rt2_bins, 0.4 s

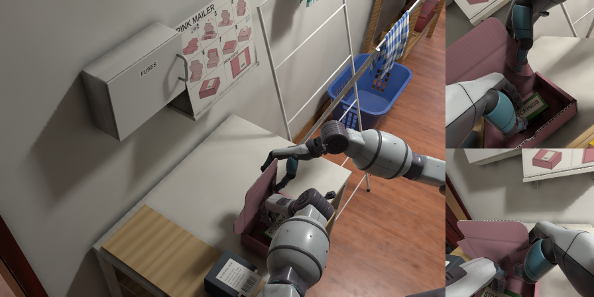R 685 -41 916, -2 64 -77, 100 3 -1, 12, tips 22 41 151, 30 73 153, 6 73 153. L 612 28 840, 1 -1 -100, -99 11 -1, 26, tips 21 -35 153, 30 -82 154, 6 -81 154. Base. Camera 249 825 2094, 41 -55 -73, -80 -60 0

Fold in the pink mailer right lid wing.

0 129 128 128 128 128 128 255 128 127 129 127 124 127 128 124 127 128 128 128 128 128 128 201 128 126 128 128 129 128 128 129 127 128 128 128
